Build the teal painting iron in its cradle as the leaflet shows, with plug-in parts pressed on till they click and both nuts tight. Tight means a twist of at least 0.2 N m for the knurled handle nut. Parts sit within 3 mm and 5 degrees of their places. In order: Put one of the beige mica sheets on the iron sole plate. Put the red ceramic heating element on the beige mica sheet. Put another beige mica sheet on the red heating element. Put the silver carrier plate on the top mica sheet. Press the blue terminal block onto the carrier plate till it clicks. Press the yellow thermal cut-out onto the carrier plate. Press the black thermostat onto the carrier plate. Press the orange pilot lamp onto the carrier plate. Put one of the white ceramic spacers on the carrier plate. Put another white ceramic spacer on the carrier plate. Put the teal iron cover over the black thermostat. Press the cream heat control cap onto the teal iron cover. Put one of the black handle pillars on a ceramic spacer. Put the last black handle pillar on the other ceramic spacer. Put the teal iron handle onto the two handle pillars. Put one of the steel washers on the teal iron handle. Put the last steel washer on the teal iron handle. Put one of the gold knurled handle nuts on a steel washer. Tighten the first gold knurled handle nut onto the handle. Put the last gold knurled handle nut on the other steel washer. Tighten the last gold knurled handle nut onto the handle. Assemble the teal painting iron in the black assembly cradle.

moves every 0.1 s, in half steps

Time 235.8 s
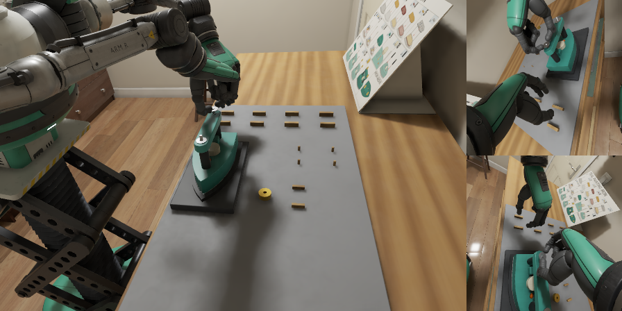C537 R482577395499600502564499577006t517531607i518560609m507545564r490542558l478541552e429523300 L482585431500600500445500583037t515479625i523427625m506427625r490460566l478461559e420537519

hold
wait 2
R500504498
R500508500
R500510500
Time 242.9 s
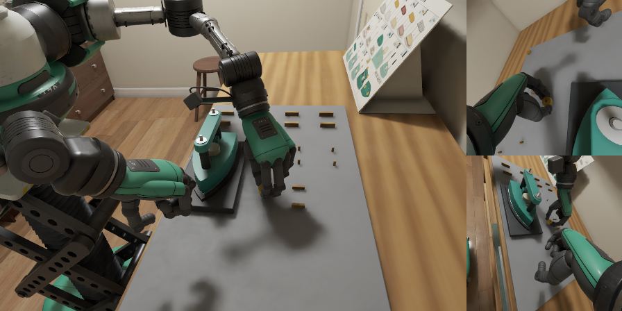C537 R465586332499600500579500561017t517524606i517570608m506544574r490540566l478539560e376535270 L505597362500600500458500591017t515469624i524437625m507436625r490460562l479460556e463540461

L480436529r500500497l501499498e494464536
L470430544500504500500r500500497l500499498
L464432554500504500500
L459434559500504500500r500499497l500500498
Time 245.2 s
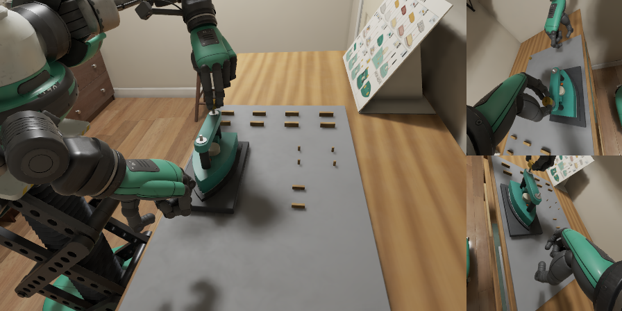C537 R465586332499600500579500561017t517524606i517570608m506544574r490540566l478539560e376535270 L481569396500600499466501594017t516469624i524437625m507437625r490457556l478458551e447529499

L500506500498500500500
L498508500
L498508500
hold
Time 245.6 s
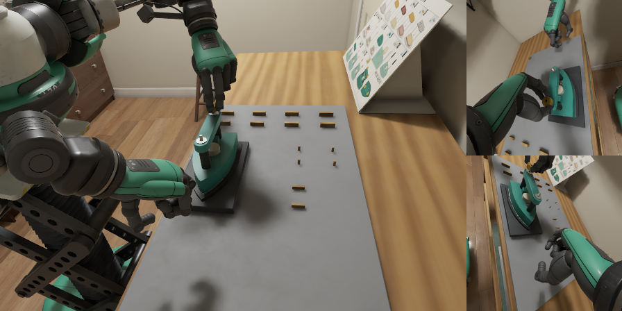C537 R465586332499600500579500561017t517524606i517570608m506544574r490540566l478539560e376535270 L481570396499600498466502594017t516469624i524437625m507437625r490457556l478458551e446530499

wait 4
Rt500499502i500501502
Rt500494509i498508510
Rt501482516i497521516
Rt498471515i498529513
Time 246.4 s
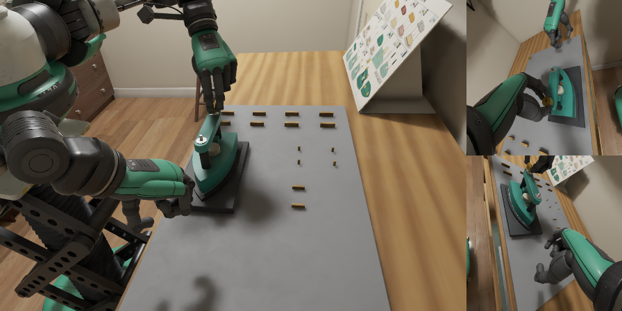C537 R465586332499600500579500561029t518518615i515579619m506544574r490540566l478539560e376535270 L481571396499600498466502594017t516469624i524437625m507437625r490457556l478458551e446530499

Rt500471508i500523506
Rt499480501
Rt499492499i501506499
Rt498497499
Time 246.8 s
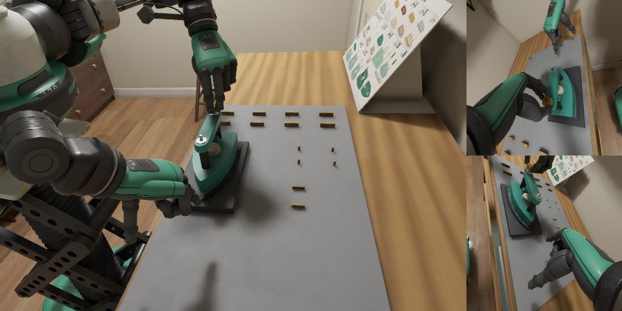C537 R465586332499600500579500561070t517489623i515603624m506544574r490540566l478539560e376535270 L481571396499600498466502594017t516469624i524437625m507437625r490457556l478458551e446530499

hold
hold
R500492502505504503500t500507502i500498501 L500500500
R503484505510510506500t500513501i500492501 L500502498502500500500t501487496i498508498
R507476511515516511500t500516501i500488501 L500504498503500497500
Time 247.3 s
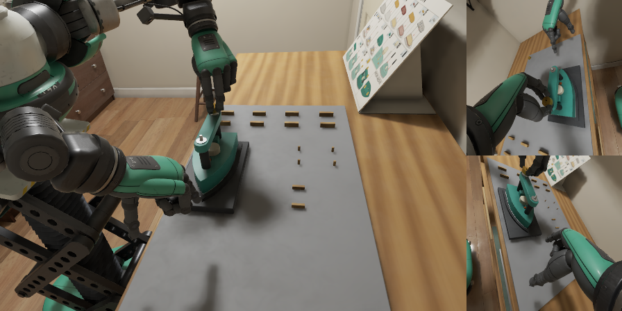C537 R465584333497600505582500557059t516497625i515599625m506544574r490540566l478539560e377535270 L481571396500600499466501594017t516469624i523437625m507437625r490457556l478458551e447530499

R511472518520520514500i500488500 L500504498503506497500
R511472522524524515500t500510500i500488500 L500504500503540497500
R512476524524524513500t500513500i500488500 L500502500502578500500
R512480526524524513500t500512500i500487500 L502500500502600500500
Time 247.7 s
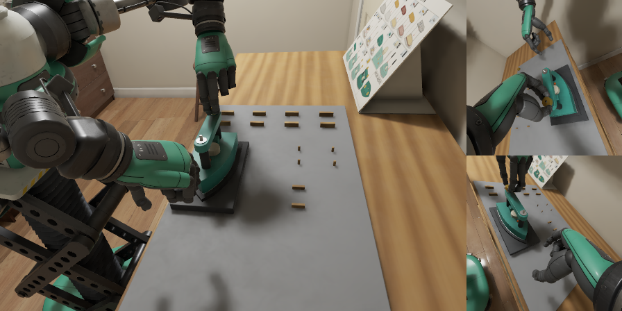C537 R467579338489597522590500543036t515512625i515583625m506544574r490540566l478539560e380534270 L481571396501600500502500600017t516469624i523437625m507437625r490457556l478458551e449532496

R513480528525524510500t500505500i500496500m500500499r500500499l501500499 L502500500500606500500e541518441
R513482530527524510500t500498500i500499500m499500500r500501500l501500500 L502500500500608500500
R511484530527524508500t500502500i500498500 L502500500500608500500
R511486530529524507500t500502500i500495500m500500499 L501502498502608500500e541502406
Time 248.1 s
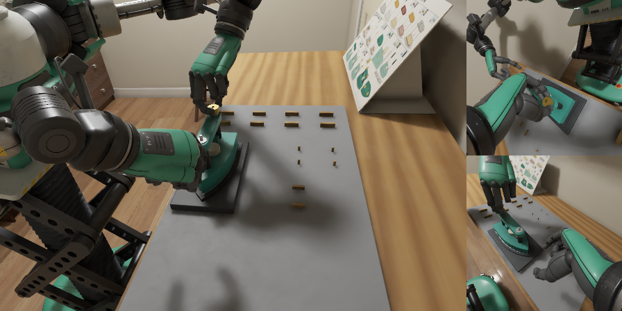C537 R470575345488590542597500526031t515515625i515578625m506544574r490541566l479539560e382534271 L481571396501600499571500570017t516470624i523437625m507438625r490457556l478458551e457536483

R510488533528524506500t500501500i500499500m501500500 L501502498502608500500
R510490533528524506500t500501500i500498500 L500500498502608500500t500486496m499504499
R510494533528524504500i499500500m500500501 L500502498502608500500e519472407
R510498535528526504500e500498500 L501502498504608499500e507436412
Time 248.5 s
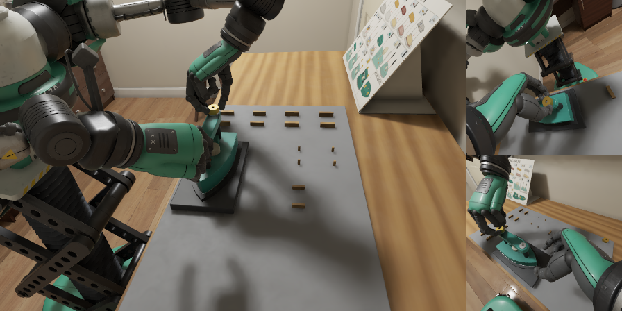C537 R473573353494579561600501509029t515516625i515576625m506544574r490541566l479539560e382535271 L481572396500600499600500500017t517470624i523437625m506438625r490457556l478458551e463534463

R509500535529526501500 L501502498503608497500e495412421
R509502535529526499500 L500502498503608497500e483404430
R506512534529524499500 L500502500501604498500t498486496e479414439
R506512532526522498500 L502500500502570500500
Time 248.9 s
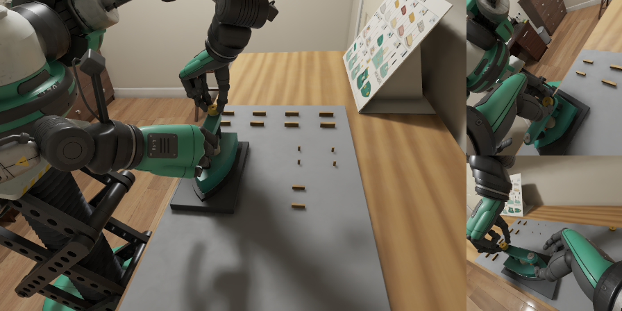C537 R475574360506565576600500492028t515517625i515576625m506544574r490541566l479539560e383535271 L481571396500600499574500433017t518469624i523437626m506438625r490457556l478458551e461516449

R505516528522520497500 Le492480485
R505516528516514498500 L502502500501506498500t497487496i499509497
R505520530510508498500
R505518528504504499500
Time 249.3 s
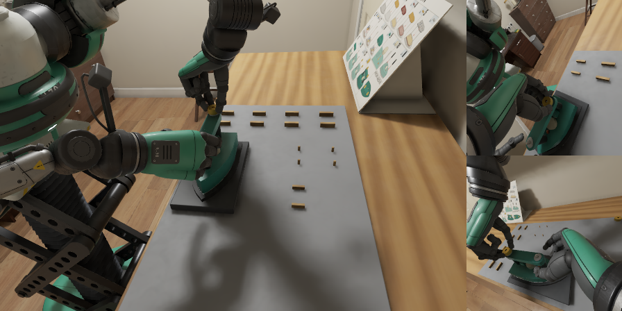C537 R476577367514557581599500483028t515517625i515576625m506544574r490541566l479539560e386539271 L482571396500600500570500429017t516469624i523437625m506438625r490457556l478458551e460514447

R503516522
R503508512
hold
R500500500
hold
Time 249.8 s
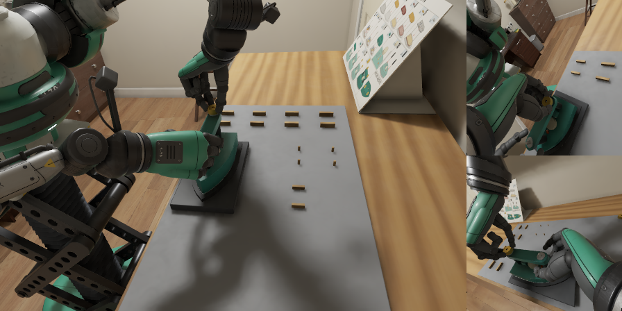C537 R476579369514557581599500483028t515517625i515576625m506544574r490541566l479539560e389540272 L482571396500600500570500429017t516469624i523437625m506437625r490457556l478458551e460514447

R500500500
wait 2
Rt499505500i500494500 Lt499493498i500505499m500503499
R500500500500500498500t499511500i500489500 Lt500499500i500501500m500501500
Rt500512500i501488500 Lt500501500i500499500m500499500
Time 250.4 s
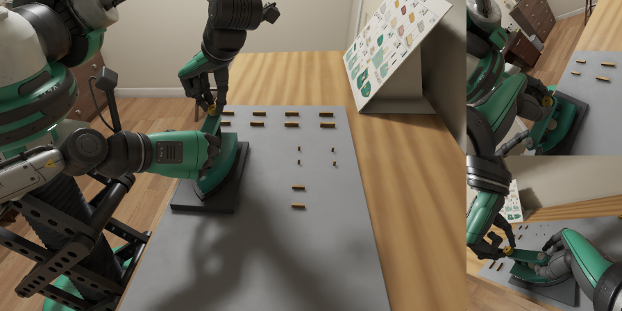C537 R476579369514557581599500483018t515523625i515569626m506544574r490541566l479539560e389540272 L481571395500600500570500429018t516470624i524436626m506437625r490457556l478458551e460514447

Rt500507500i500494500 Lt500501500i499498500m500498500
Rt500504500i500496500 L498500500t500502500i500498500m500498500
Rt501510497i502488497m500500499r500500499l500500499 L497498503500492500500t500503500i500498500m500497500
Rt502520493i504478492m500500497r500500497l500500497 L499496502500454500500t500506500i500495500m500494500r500501502l500501501e501500514
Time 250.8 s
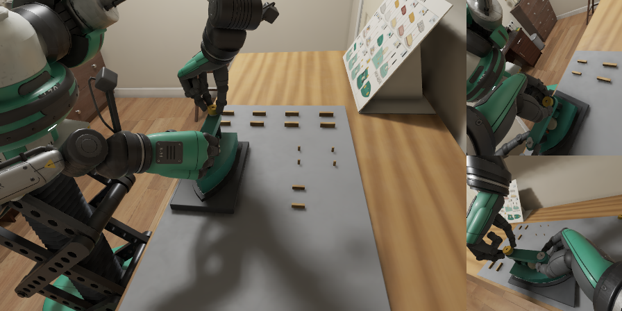C537 R476579369514557581599500483012t515527625i515565626m506544574r490541566l479539559e389540272 L481571395500600500574500433024t516473624i523433626m506434625r490457556l478458551e460514447

Rt502523492i504476491 L500496502500412500500r500502506l500501503
Rt502520494i503480493m500500497r500500497 L501496504500390500500t499504500r500502504e501502553
Rt502521493i503480492m500500497r500500497l501501498 L501498504498384500500m501499500r501503504l501501506
Rm500500497l501501498 L500496502498384500500r501502504l501500503
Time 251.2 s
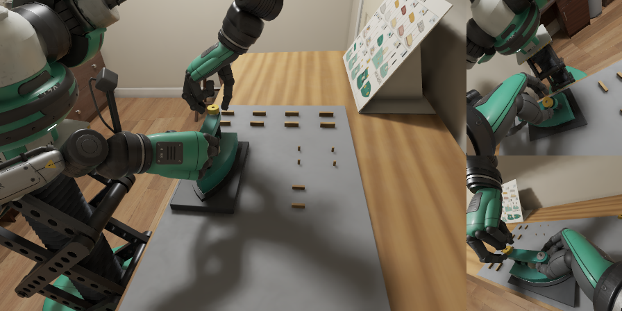C537 R476579369514557581599500483012t515527624i516564625m506544570r490540562l479540556e389540272 L481571396501600500600499503033t515477624i523429626m506430625r490460561l478460556e460514457

Ri502480493m500500497r500500497l501501498 L499496502498384500500l500500503e491520605
Rt502522493i502479492m500500497r500500497l500500498 L499498502498386500500r500500502l500500502
R498500500t503524492i503477491m500500497l500500498 L499498504498386500500r499500502
Rm500500497r500501497l500500498 L499498502498384499500r499499502l501501502e454482598
